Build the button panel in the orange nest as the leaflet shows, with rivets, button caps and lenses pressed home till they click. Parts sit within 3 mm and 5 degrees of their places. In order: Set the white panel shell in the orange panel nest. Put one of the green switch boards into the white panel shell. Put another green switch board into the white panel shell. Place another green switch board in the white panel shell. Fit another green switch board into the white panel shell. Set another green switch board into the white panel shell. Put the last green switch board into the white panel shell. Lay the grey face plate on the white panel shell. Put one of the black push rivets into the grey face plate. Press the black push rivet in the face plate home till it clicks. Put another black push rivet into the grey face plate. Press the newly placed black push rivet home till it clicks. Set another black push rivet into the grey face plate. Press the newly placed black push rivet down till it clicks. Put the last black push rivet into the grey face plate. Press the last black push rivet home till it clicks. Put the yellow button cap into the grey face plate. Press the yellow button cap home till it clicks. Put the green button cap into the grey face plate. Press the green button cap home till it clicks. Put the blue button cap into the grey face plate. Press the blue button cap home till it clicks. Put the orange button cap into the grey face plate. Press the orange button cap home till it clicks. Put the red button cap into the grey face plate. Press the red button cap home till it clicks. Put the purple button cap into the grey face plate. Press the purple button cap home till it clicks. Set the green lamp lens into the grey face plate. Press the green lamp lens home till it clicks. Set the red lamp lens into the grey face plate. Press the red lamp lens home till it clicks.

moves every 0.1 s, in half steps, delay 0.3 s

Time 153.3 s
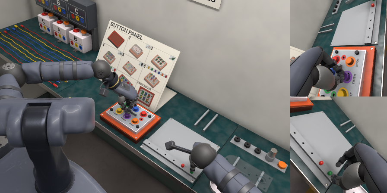C542 R560704388500600501534499594010t515529624i515564626m507543574r490540566l478539560e597657297 L498700449500600500400500498000t513461623i519451625m506457568r490459561l479460555e395653437

Li500498500
Li500498500
R499502502 L500506500i500498500
R499504502 L498512501i500498500
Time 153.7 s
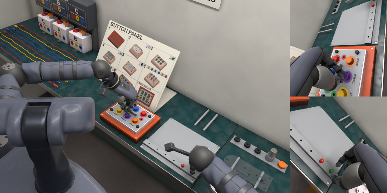C542 R561708387500600500540500592010t515529624i515564626m507543574r490540566l478539560e597658297 L498700449500600500400500498000t513461623i519451625m506457568r490459561l479460555e395653437

R499506502 L498518499i500498500
R499508502 L500522500i500498500
R499510502 L500524500t501494499i500500499
R499512502 L498534499t501491499
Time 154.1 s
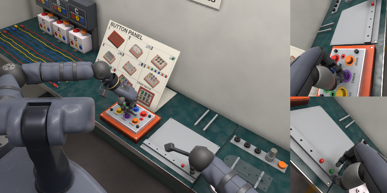C542 R561708387500600500540500592010t515529624i515564626m507543574r490540566l478539560e597658298 L497702449500600500400500498000t513461623i519451625m506457568r490459561l479460555e395654437

R501512504 L498536501t502490499i499500499
R501514504t500502500i500496500 Li499500500
R501514504t500505500i501493500 L498524501t503489498
R503514505t500505500 L498506501i500501499
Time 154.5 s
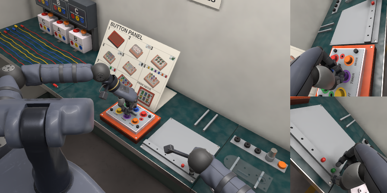C542 R560710387500600500540500592010t515529624i515564626m507543574r490540566l478539560e597659298 L498703449502600501400502497000t512462624i519452624m506457568r490459561l479460555e395655437

R503510505t500505500i500497499 L497494503
R501506502t501502499i501495498r500500499l501500499 L499484502i500503499
Rt501503499i501495499m500500498r500500497l501500498 L500482500t503497500i499498501m500500501
R499504498t501504499i501495499m500500497l500500497 Lt503498499m500500503r500501502l500500502
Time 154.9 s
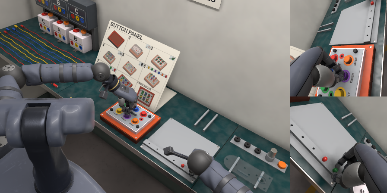C542 R560713387500600500540500592004t515533624i516559626m507543574r490540566l478539560e597660298 L497703449501600500400501498000t512460625i518451625m506457568r490459561l479460555e395655437

Rt500504499m500500497r500500497 L500498500t503497499i499500500m500500504r500501503l500501503
Rm500500497r500500497l500500498 Lt503495499i500503499r500501503
Lt502493498i500505498m500500501r500500501l501500501
Lt503493498m500500499r500500499l501499499
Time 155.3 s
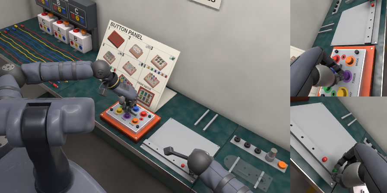C542 R561713388500600500540500592002t515534624i516557626m507544572r490540564l479539557e597661298 L497700449500600500400500498000t513459625i517449626m506457570r490459562l478460556e395654437

Lm500500498
Lt503494498m500500498r500499498l500500498
R499494498 L491496510499504498500t503495498m500500498r500499498
R498480499 L475490525499508496500
R495456505500496500500e501494502 L457490540500510494500i501504499m500500499l500500499e466502489
R489436510500490500500e502470509 L443492553500510492500
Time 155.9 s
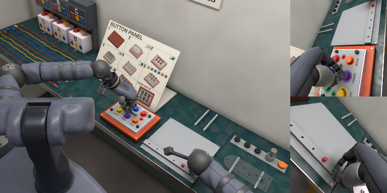C542 R561713388500600500540500592002t515534624i516557625m507544569r490540561l479539556e597661298 L497700449500600500400500498000t512458624i517448625m506457570r490459563l479460557e395654437

R472438530500484500500e503464538 L435494562500512492500m500500499
R451448555500480500500e498476572 L429498566498512491500t502496499r500500499
R436470570498480499500e491486597 L428502570498512493500
R431488575500480500500e481492605 L428504570500512494500
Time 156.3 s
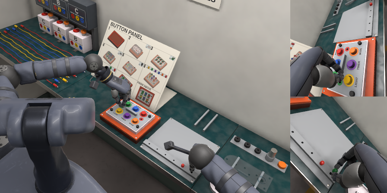C542 R560707388500600500538500593001t515534624i516557626m507544569r490540561l479539556e598657299 L491699456504600500400504504000t513458624i517448626m506457569r490459561l479460555e388655435

R429498577500480500500e479498598 L434504565500512494500t502496498
R429498575502480501500e472498594 L439502561500510492500i501503499
R429500575502480501500 L451506547500512494500
R429500577500480500500 L464510534500512494500
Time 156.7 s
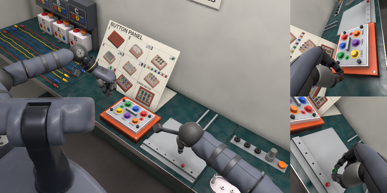C542 R547697403500600499522501598001t515534624i516557626m507544569r490540561l479539556e596653318 L473698473511599498402511514000t513459624i517449626m506457568r490459560l479460555e382658432

R429502577500480500500 L481510518499508496500
R429500575502480501500 L492504506
R429500575502478501500e449498571
R429498575502478501500
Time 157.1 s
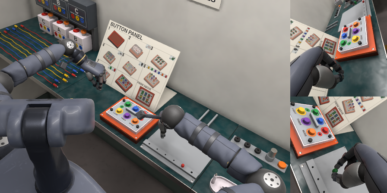C542 R531697420500600499506501600001t515534624i516557626m507544569r490540561l479539556e588653340 L462699483516599496404517522000t513459624i518449626m506457568r490459560l479460555e384661433

R429498575502480501500
R431500577502480501500
R431500577502480501500
R431502575502480501500
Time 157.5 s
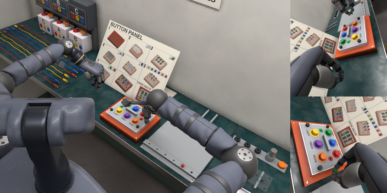C542 R515697437500600499490501599001t515534624i516557626m507544569r490540561l479539556e576653357 L461700484517598496404518523000t513459623i518449626m506457568r490459560l479460555e384661433

R435506568502480501500e423504548 Li501502499
R445510560502480501500e428506539 Lt502497499
R467516541502486501500e450514524 Li500502499
R487524517502492501500e482514508
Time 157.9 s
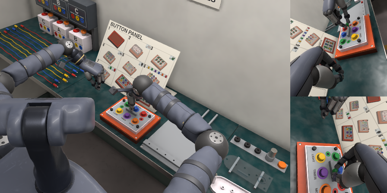C542 R499697454500600499474501597001t515534624i516557626m507544569r490540561l479539556e559655371 L461700484517598496404517523000t513459623i518449626m506457568r490459560l479460555e384661433

R501520502t501504499m500500499r500501499l500501499e500512500
hold
hold
L500500500
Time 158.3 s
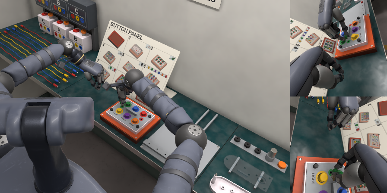C542 R490700463500600499464501593001t515534624i516557626m507544569r490540561l479539556e548657377 L461700484517598495404517523000t513459623i518448625m506457568r490459560l479460555e384661433

R500500500
R499504502501500496500
R499508502504500493500
R498510501504500493500
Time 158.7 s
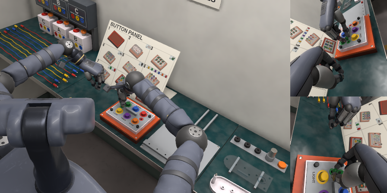C542 R491702463500600500463500593001t515534624i516557626m507544568r490541561l478540555e548658376 L461700484517598496404517523000t513459623i518448625m506457568r490459560l479460555e384661433

R500510500
R500510500t500502500i500498500
R502506501t500499500i500501500
Rt500498500i500502500
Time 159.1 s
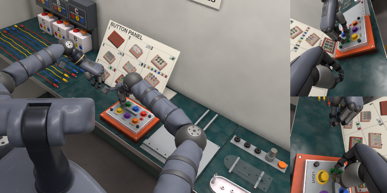C542 R491704464504600502463500593001t515534624i516557626m507544568r490541560l478540555e547658377 L462700484517598495404517523000t513459623i518448625m506457568r490459560l479460555e384661433

R501500498t500497500i500503500
Rt500496500i499504500
Rt500498500i499505500m500500502r500500502l500500501
R500500500l500499503
